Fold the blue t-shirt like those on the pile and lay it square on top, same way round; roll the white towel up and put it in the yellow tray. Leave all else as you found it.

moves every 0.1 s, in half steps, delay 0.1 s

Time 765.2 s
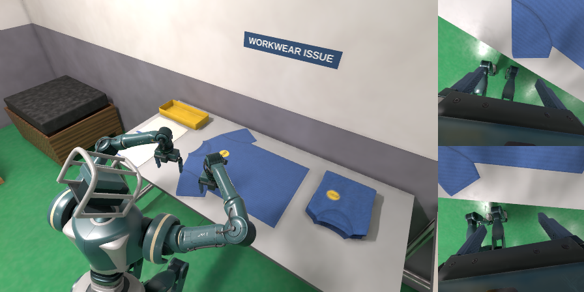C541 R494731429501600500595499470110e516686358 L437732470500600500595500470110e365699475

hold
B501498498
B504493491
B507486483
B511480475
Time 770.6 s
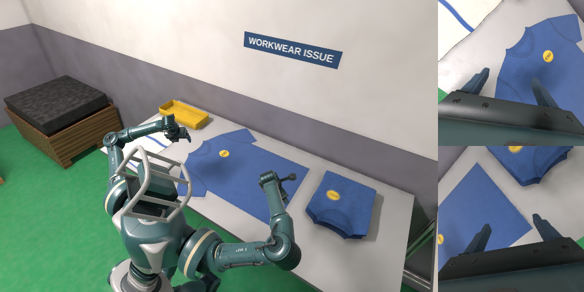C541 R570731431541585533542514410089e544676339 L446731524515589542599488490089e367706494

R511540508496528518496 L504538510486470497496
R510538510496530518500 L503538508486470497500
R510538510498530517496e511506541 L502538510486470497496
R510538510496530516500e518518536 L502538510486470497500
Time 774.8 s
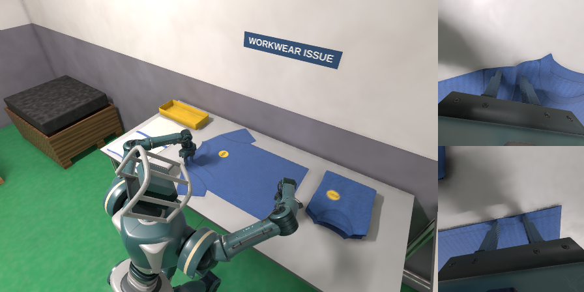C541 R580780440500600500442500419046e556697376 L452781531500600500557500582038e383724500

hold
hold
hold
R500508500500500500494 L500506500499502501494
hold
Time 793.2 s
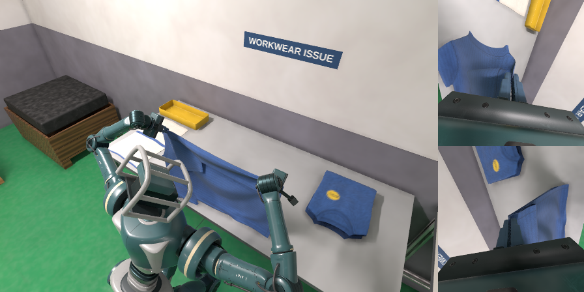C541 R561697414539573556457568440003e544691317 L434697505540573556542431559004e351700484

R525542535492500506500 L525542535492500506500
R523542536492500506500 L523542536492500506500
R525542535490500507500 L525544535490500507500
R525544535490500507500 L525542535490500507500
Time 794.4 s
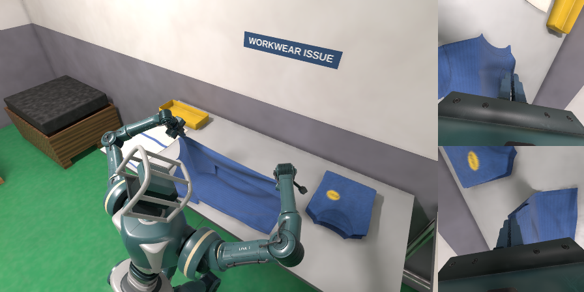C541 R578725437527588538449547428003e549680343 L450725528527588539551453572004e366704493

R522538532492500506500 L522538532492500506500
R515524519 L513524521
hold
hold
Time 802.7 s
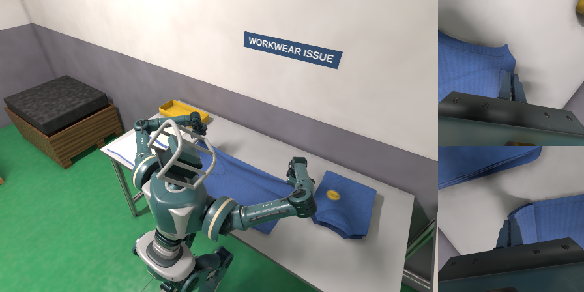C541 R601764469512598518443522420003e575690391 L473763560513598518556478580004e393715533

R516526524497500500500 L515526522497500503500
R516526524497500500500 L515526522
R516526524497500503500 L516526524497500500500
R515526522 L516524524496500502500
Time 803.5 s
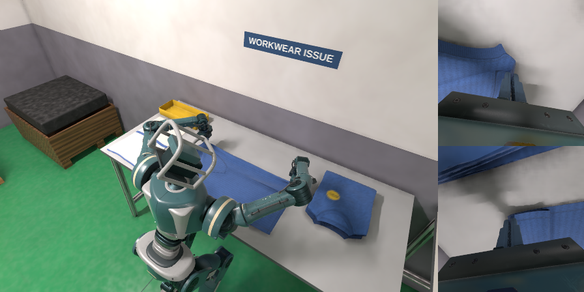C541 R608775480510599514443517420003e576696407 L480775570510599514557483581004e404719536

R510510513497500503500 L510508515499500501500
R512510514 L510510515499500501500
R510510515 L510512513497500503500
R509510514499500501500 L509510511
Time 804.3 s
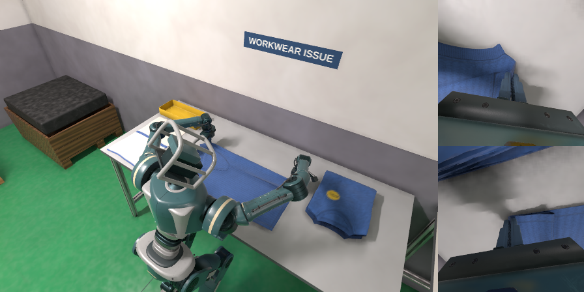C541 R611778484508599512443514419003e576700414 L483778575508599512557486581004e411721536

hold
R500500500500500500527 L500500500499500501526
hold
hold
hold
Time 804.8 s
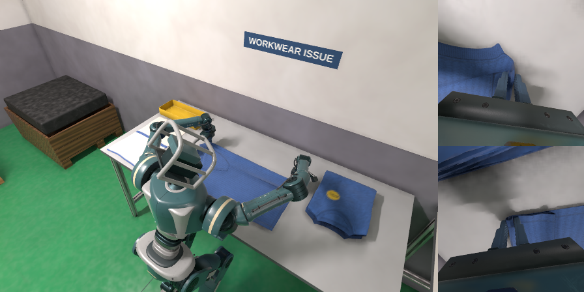C541 R611778484508599512443514419020e576700414 L483778575508599511557486581020e411721536

hold
hold
L500498500501500499500
R503496503501500499500 L502494504503500497500
R504492507503500497500 L504492507503500497500
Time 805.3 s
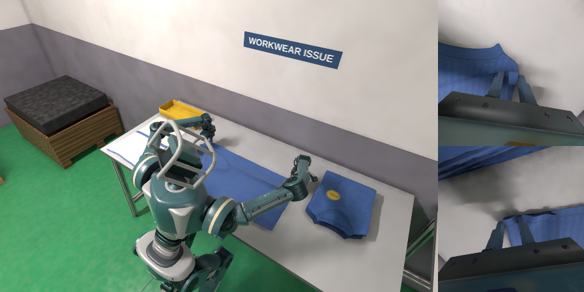C541 R611778484508599512443514419030e576700414 L483778575508599512557486581030e411721536

R506490508503500497500 L506490508503500497500
R506486508504500496500 L506486508504500496500
R506478508507500496500 L506478508507500496500
R504470507507500496500 L504472507507500496500
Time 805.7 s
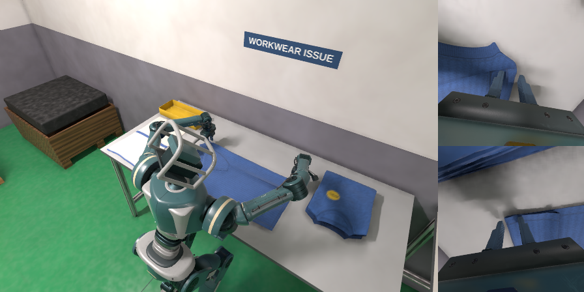C541 R612776486510598514443518420030e575699414 L484776576510598514557482580030e410720536

R506468506507500496500 L504468507507500496500
R504466504506500497500 L503466506507500496500
R498464496 L497464494501500499500
R490464487 L491464486
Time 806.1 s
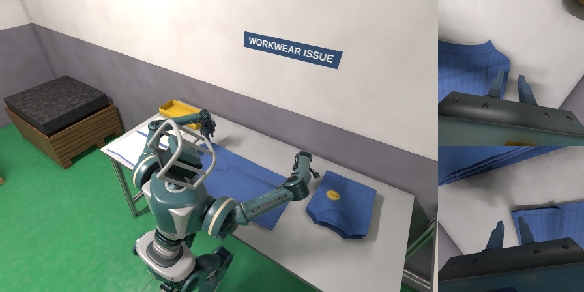C541 R613769487513597519444523421030e575696411 L485769578514597519556476579030e409718536

R488462483497500500500 L490462485499500501500
R490462485496500502500e497488483 L490462485497500503500
R491462486 L488462486e494478497
R493470487497500503500 L491470489496500502500
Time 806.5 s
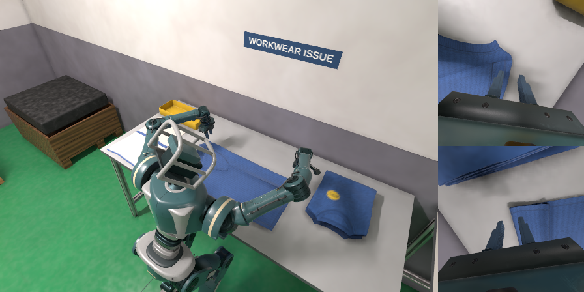C541 R611760484513598518444522420030e574692406 L483760574512598518556478580030e406713535

R494482494 L496484493
L500498497
hold
hold
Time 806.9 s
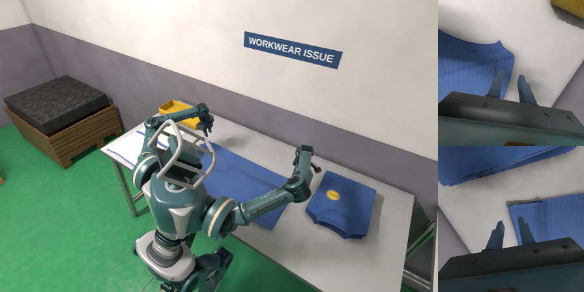C541 R610757482512598517443521420030e574691406 L482757573512598516557480580030e406712535

hold
R500500500
hold
L501500499
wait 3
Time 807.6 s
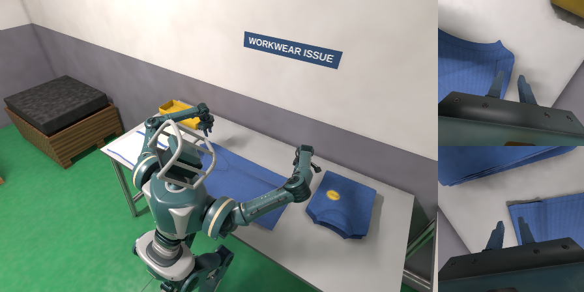C541 R610757482512598517443521420030e574691406 L482757573512598517557480580030e406712535

B499499500
B496495500
L500500500 B492490500
B488483500
B484478500
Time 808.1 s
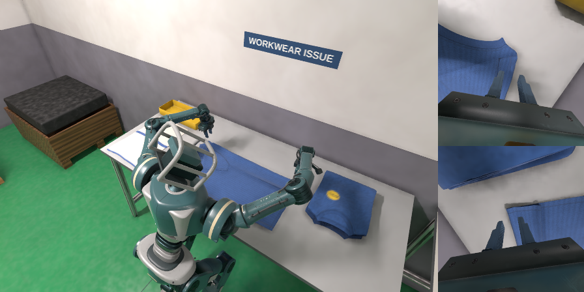C541 R611757479512598517443521420030e574691403 L483757570512598516557480580030e407712532

B480473501
B477469501
B475467501
B474466500
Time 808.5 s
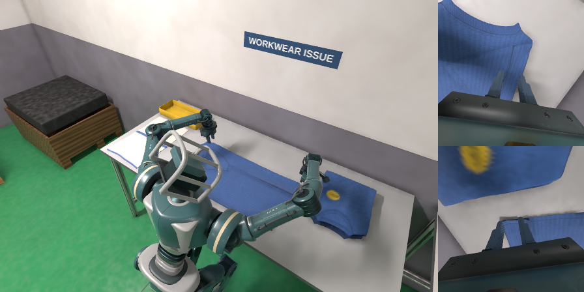C541 R616757465512598517444521420030e579691390 L488757555512598516556480580030e411712519

B474465500
B475466500
B477468501
B479471501
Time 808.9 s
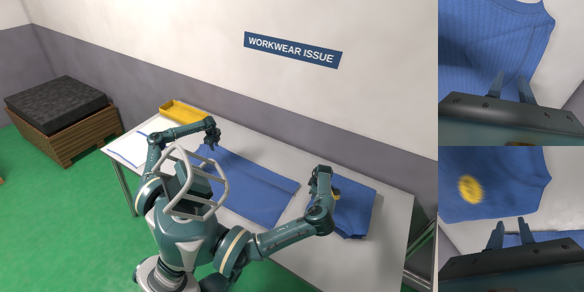C541 R622757445512598517444521420030e586691368 L494757535512598517556480580030e418712497

B482475500
B485481500
B489486500
B494492500
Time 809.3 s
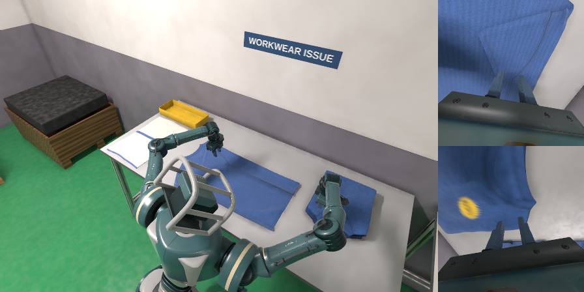C541 R625757434512598517444521420030e590691357 L497757524512598517556479580030e422712486

hold
hold
hold
hold
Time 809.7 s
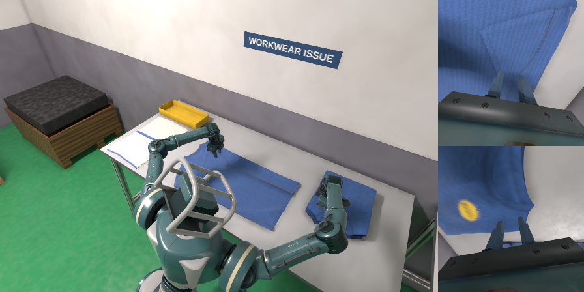C541 R626757434512598517444521420030e590691357 L498757524512598517556480580030e422712485

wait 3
R501500499
R506498494501502499500
R513494490503504500500
R519488483506508500500
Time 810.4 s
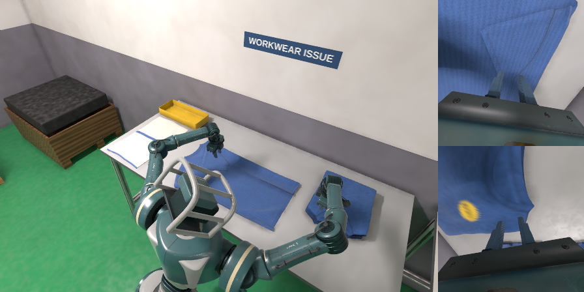C541 R626756433512598518443521421030e590691355 L498757524512598517556480580030e422712485

R526486475507510498500
R532484467510512498500
R536484460511516500500e502494455
R539482454513518501500e500496450
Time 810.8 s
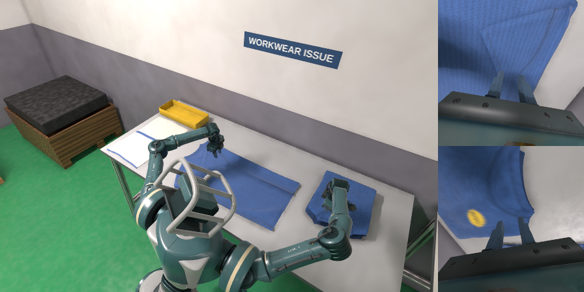C541 R632753427515596523437527427030e591690347 L498757524512598516556480580030e422712485

R541482451514518500500e502502443
R541486445517520500500e501508435
R541490440520522502500e498510429
R537494438523524505500e497516428
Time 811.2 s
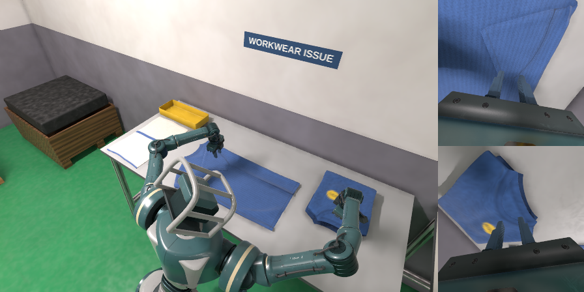C541 R640750417518594530428533439030e591690337 L498757524512598516556480580030e422712485

R533500440524524507500e497526425
R528506441526524508500e495536424
R520514447529522511500e493546424
R512522456533522512500e491554428
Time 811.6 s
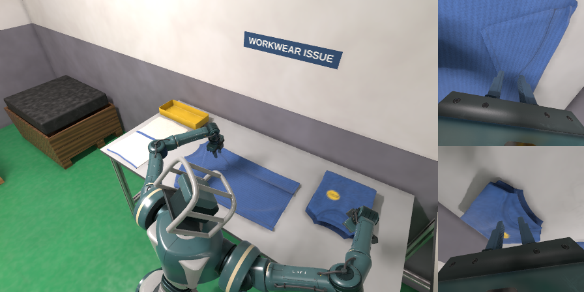C541 R648751402520587546416539463030e590699317 L498757524512598516556480580030e422712485

R502530469536522515500e491566434
R491536486536518518500e490580441
R480538503537516522500e493586458
R468538525539512523500e492592468
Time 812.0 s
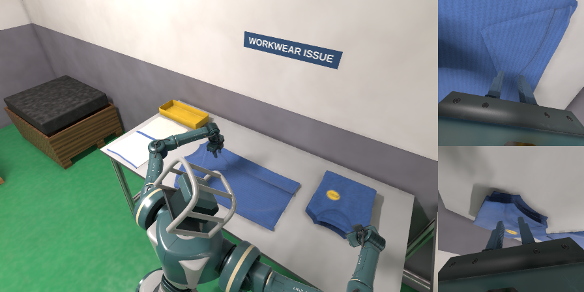C541 R647757397519576563408537483030e588711306 L498757524512598516556480580030e422712485

R451534545539506526500e493596482 Le500498500
R438528559535500528500e496594499
R425518572527494526500
R415510574519486524500
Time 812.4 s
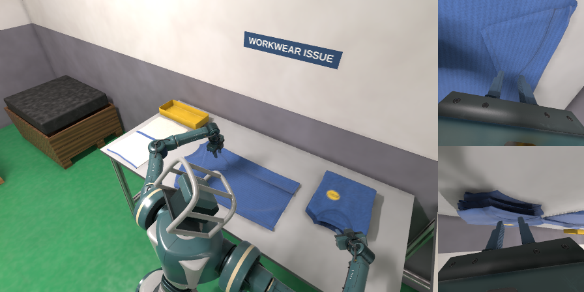C541 R635765409508556582402518496030e587735303 L498757524512598517556480580030e422712485

R407502571512480522500e505554530
R401500563503474520500e509538537
R399496553496470516500e512526539
R399494545492468511500e515516542
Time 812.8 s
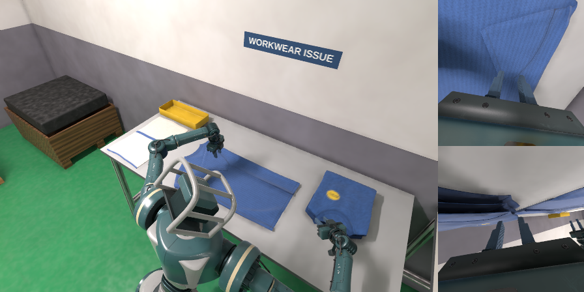C541 R614765424485551585402503481030e589744311 L498757524512598517556480580030e422712485

R400492538487468507500e517510546
R402490530486466503500e517504546
R406488523486466500500e517496549
R411488518483468498500e517492549
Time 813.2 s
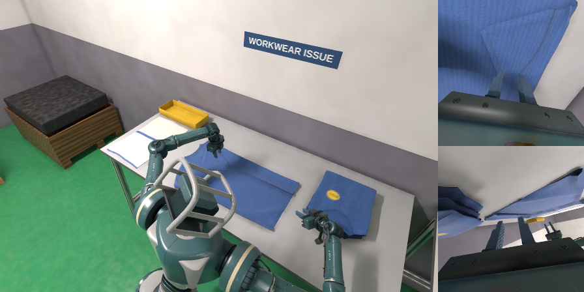C541 R595764431466556575408497460030e592746319 L498757524512598517556480580030e422712485

R415488510481470493500e517486552
R422488503481470491500e515482551
R432488499480472489500e514478549
R439490494478474485500e514470546
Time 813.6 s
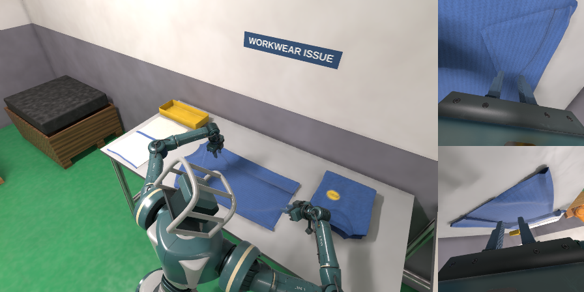C541 R575760433452569554421494439030e596742332 L498757524512598517556480580030e422712485

R447490488478476482500e512464545
R457490484480478481500e509464539
R467492482480480478500e508462535
R474494481481484476500e505460535
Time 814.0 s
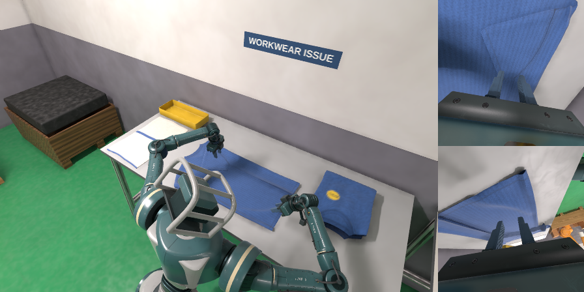C541 R565758431455581536431494428030e598736339 L498757524512598517556480580030e422712485

R481492479481486476500e504460531
R488492480481488476500e502460530
R494492480484490476500e501462525
R498490479485492478500e499460521 Le500498500
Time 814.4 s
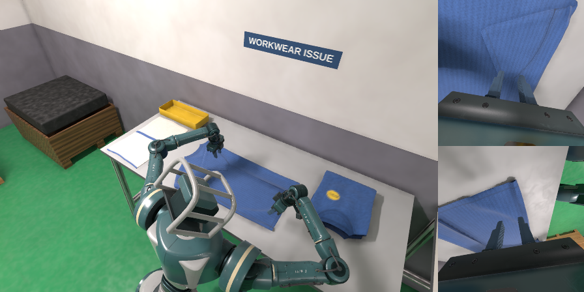C541 R561756426470594518439495421030e599725347 L498757524512598517556480580030e422712485

R502490480485494478500e499464516
R504490482488496478500e496466518
R505490483488496480500e497470511
R507490484491496483500e496472510
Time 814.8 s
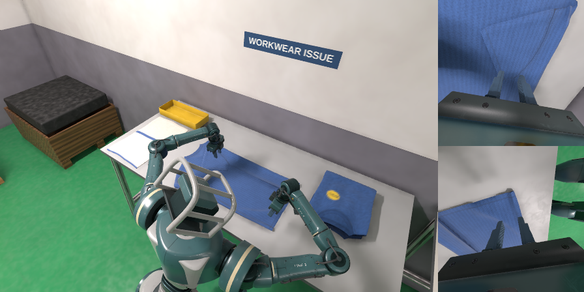C541 R561754422484598508441497419030e598719350 L498757524512598517556480580030e422712485

R507492487493498485500e496472507
R507492490493500487500e496476507
R505494491494500489500e497484506
R506496494497500492500e497490506
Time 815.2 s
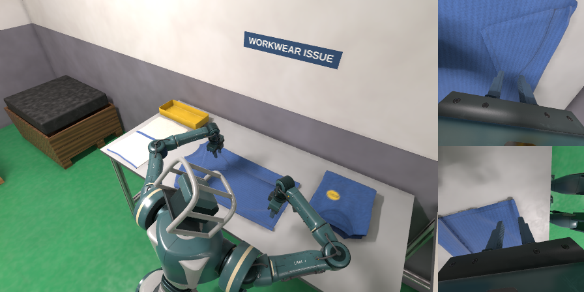C541 R563752420496600502442499419030e597713352 L498757524512598517556480580030e422712485

R503496497497500494500e499492504
hold
hold
hold
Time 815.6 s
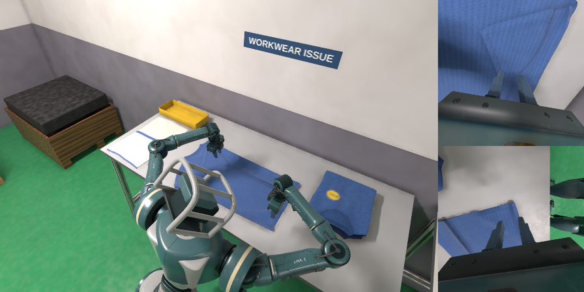C541 R563752419500600500442500419030e597711353 L498757524512598517556480580030e422712485

R499506499500500500505 L475504474497500503500
R499514499500500500504 L451506447494500503504
R499516499 L442506439494500503500
R499514499 L442508439493500504500
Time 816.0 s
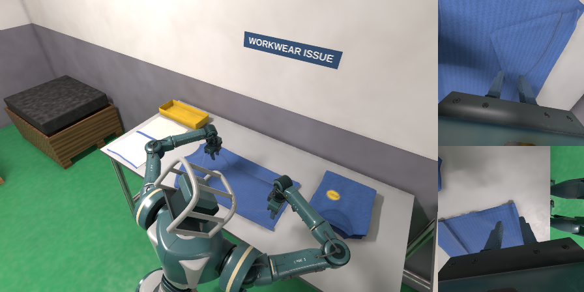C541 R563753419500600500442500419034e597712352 L492758518511598515556482580031e416712485

R500514500 L442510439492500506500
R500514500501498501504 L441508438492500506500
R499514499 L443508438493500504500
R499514499500500500506 L443508438493500504500
